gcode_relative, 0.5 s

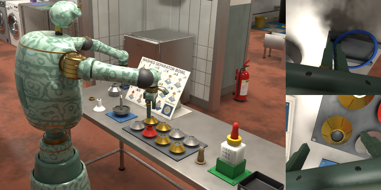R 496 -201 69, 0 1 -100, -69 -72 0, 110. L 606 370 18, 0 0 -100, 99 17 0, 5. Base. Camera -401 -1679 873, 46 80 -38, 87 -49 1

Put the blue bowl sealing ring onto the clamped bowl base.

T2 G91 G1 X-31.1 Y-25.4 Z67.0 A-0.3 B0.0 C-10.6 S0.0
